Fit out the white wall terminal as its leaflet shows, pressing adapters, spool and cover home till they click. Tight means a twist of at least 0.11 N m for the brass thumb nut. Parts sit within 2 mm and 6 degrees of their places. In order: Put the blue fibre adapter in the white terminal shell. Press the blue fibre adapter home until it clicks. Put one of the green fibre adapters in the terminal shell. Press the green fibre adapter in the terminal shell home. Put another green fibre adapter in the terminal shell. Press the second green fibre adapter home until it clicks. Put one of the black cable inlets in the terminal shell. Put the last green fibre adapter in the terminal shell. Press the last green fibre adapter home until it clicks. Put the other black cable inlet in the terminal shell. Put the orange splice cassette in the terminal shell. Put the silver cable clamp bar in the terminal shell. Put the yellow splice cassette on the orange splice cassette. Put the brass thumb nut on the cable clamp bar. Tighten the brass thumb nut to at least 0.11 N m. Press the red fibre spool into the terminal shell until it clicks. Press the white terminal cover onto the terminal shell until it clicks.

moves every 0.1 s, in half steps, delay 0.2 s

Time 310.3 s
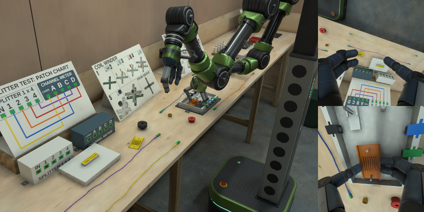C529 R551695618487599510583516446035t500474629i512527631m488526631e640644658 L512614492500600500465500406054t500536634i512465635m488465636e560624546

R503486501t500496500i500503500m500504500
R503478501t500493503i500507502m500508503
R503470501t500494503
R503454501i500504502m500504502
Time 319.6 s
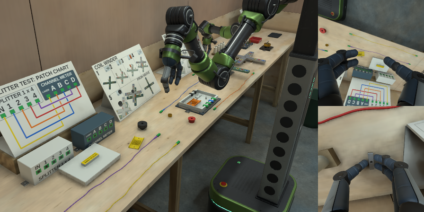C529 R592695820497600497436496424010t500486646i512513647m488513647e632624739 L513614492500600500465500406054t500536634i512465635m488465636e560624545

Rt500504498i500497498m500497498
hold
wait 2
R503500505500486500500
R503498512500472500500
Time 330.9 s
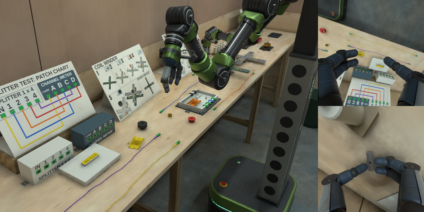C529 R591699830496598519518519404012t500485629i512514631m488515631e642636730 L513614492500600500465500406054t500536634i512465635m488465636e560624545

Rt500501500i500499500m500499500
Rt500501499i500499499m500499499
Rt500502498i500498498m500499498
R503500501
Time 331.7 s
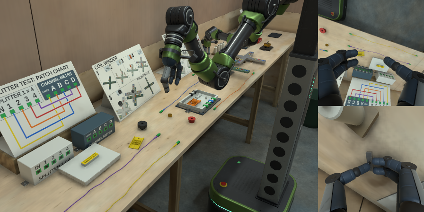C529 R591698829496598519518519404003t500490629i512510630m488510630e643636730 L512614492500600500465500406054t500536634i512465635m488465636e560624545

R503468501
R503460501
R503454501
R502450499
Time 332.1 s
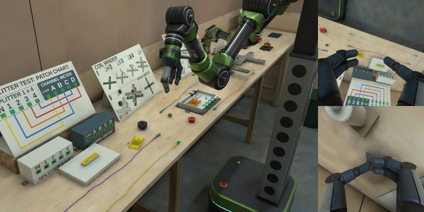C529 R591695830496598519518519404003t500490629i512510631m488510630e643636730 L513614492500600500465500406054t500536634i512465635m488465636e560624545

R502450499
R502454499
R503468501
hold
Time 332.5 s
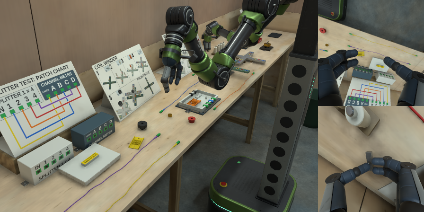C529 R591687829496598519518519404003t500490629i512510631m488510630e643637729 L513614492500600500465500406054t500536634i512465635m488465636e560624545

R503494501
hold
hold
R515484483496504498500 L503520501500494500500
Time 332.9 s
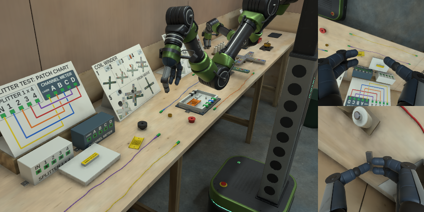C529 R591684829496598519518519404003t500490629i512510631m488510630e643636729 L513614492500600500465500406054t500536634i512465635m488465636e560624545

R533470463492506498500 L503546501500484500500
R557466434487510499500 L503582501500472500500
R577472410484514498500 L503610498500464500500
R589480395482516498500 L503626498500458500500
R593486390482516498500 L503634501500456500500
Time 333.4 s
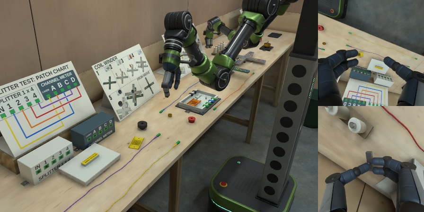C529 R597680823498599515515515402003t500490629i512510631m488510630e647641724 L512623492500600500475500403054t500536634i512465635m488465636e563629549

R595490389482516498500 L503636501500454500500
R593492390484516498500t500504498m500499500 L501632502500456500500
R580494406487514499500 L503612501500462500500
R562496428489510498500 L503584501497472499500
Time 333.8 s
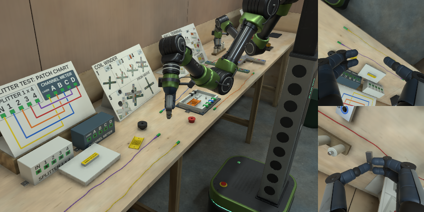C529 R611677805499600506506506400003t500490629i512510631m488510630e656648711 L512645492500600501500501400054t500536634i512465635m488465636e569636556

R538498456 L504550502497482499500
hold
hold
R504500499 L503500501
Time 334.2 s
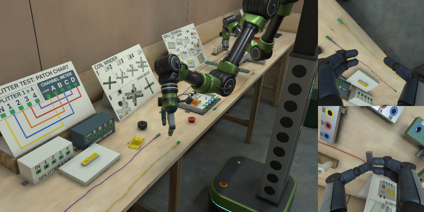C529 R620676794500600501501501400003t500490629i512510631m488510631e660650705 L512658492500600500515500401054t500536634i512465635m488465636e571638559

hold
hold
hold
hold
R503494501e500494500 L503492501e500494500
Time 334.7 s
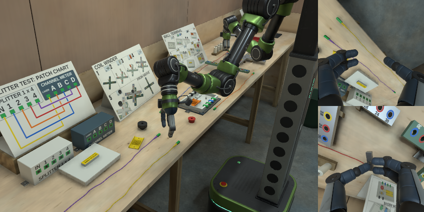C529 R621676793501600500500500400003t500490629i512510631m488510631e660650705 L512659492500600500516500401054t500536634i512465635m488465636e571638559

R503482501e500482500 L501482502e500482500
R503468501e500468500 L503466501e500468500
R503454501e500456500 L503452501e499454498
R503442501e499448503 L503440501e498446497
R503432501e498444504 L503430501e495442496
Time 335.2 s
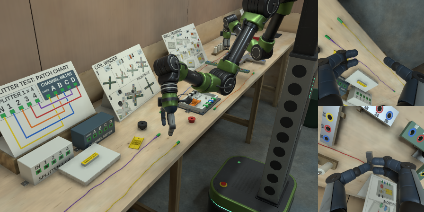C529 R621674793501600500500500400003t500490629i512510631m488510631e660648705 L512657492500600500516500401054t500536634i512465635m488465636e571636559

R503434501e498444504 L503434501e496442498
R502440499e499444503 L503438501e499444498
R502444499e498444501 L503442501e499444498
R502444499e498444501 L503442501e499444498
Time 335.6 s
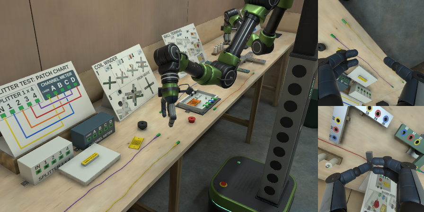C529 R621664793500600500500500400003t500490629i512510631m488510631e660639705 L512646492500600500516500401054t500536634i512465635m488465636e570627559

R503444501e498444501 L503442501e499444498
R503446501e500444500 L503446501e500444500
R503444501e500444500 L503444501e500444500
R503446501e500444500 L503444501e500444500
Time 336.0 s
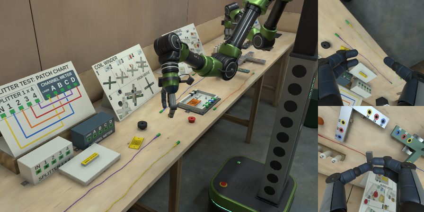C529 R621654793501600500500500400003t500490629i512510631m488510631e660630705 L512637492500600500516500401054t500536634i512465635m488465636e570618559

R503444501e498444501 L503442501e499444498
R503444501e498444501 L503442501e499444498
R503446501e500444500 L503444501e500444500
R503446501e500444500 L503444501e500444500
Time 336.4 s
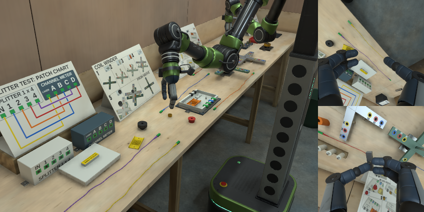C529 R621644793501600500500500400003t500490629i512510631m488510631e660619705 L512627492500600500516500401054t500536634i512465635m488465636e570607559

R503448501e500444500 L503448501e500444500
R503456501e501446497 L503454501e503446501
R503468501e501458497 L503468501e503460501
hold
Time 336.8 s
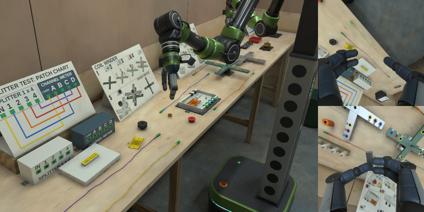C529 R621636793501600500500500400003t500490629i512510631m488510631e660612705 L512619492500600500516500401054t500536634i512465635m488465636e570600559

hold
hold
L503496501
hold
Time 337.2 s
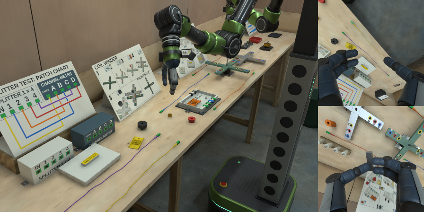C529 R621633793501600500500500400003t500490629i512510631m488510631e660607705 L512615492500600500516500401054t500536634i512465635m488465636e571595559

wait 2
B499503499
B496509497
B492517495
B488525492
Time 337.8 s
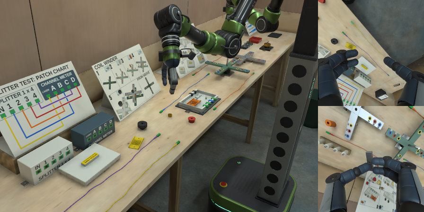C529 R621633793500600500500500400003t500490629i512510631m488510631e660607704 L512615492500600499516499401054t500536634i512465635m488465636e571595559

B485534490
B482541487
B479547486
B477552484
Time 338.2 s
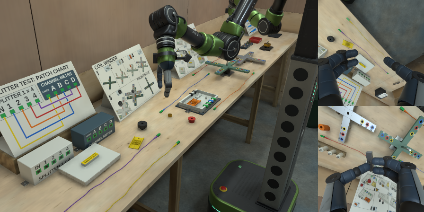C529 R624633781500600500497500400003t500490629i512510631m488510631e660607693 L507615483500600499514499401054t500536634i512465635m488465636e567595549

B475556482
B474559481
B473561481
B472563481
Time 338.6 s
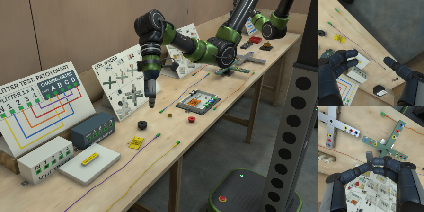C529 R627633757500600500492500400003t500490629i512510631m488510631e659607669 L495615465500600499508499400054t500536634i512465635m488465636e560595530

B472563480
B473562480
B474560481
Rt500504497 B475556483
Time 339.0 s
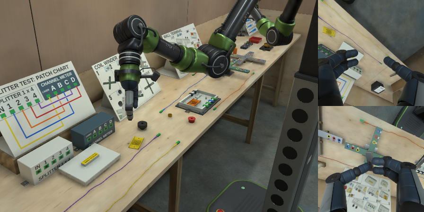C529 R630632725500600500486500401003t500490629i512510631m488510631e655607633 L478615443500600500502500400054t500536634i512465635m488465636e546595501

B477552484
B479546486
B482540487
B485533489
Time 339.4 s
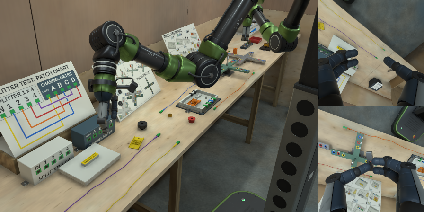C529 R630632704501600500481500402003t500490629i512510631m488510631e652607614 L466615429500600500497500400054t500536634i512465635m488465636e538595486

B489526492
B492518495
B496509497
B498504498
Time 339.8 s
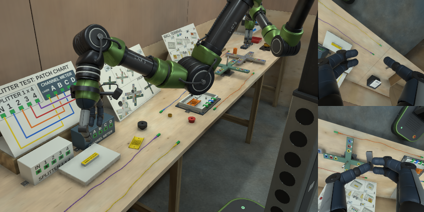C529 R630632690501600500478500402003t500490629i512510631m488510631e648607596 L458615420500600500494500400054t500536634i512465635m488465636e530595473

B499506498
B499514496
B498522494
B497530491
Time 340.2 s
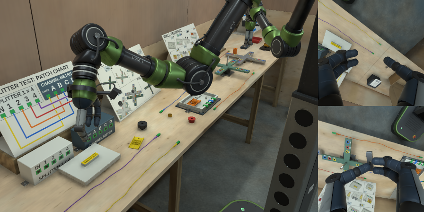C529 R630633689500600499478499403003t500490629i512510631m488510631e647607593 L456614420500600499493499400054t500536634i512465635m488465636e527595471

B497537489
B497543488
B496548486
B496553484
